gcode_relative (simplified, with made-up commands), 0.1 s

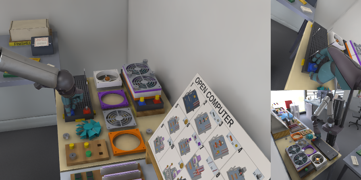R 462 83 50, -1 -1 -100, 45 89 -1, 34, tips 15 22 124, 24 71 126, 6 71 126, -10 41 66, -22 39 60. Base. Camera 245 -1001 848, 36 76 -54, 91 -41 2

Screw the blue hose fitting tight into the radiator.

G91 G1 X-0.4 Y0.0 Z0.2 A0.0 B0.0 C0.0 S34.0
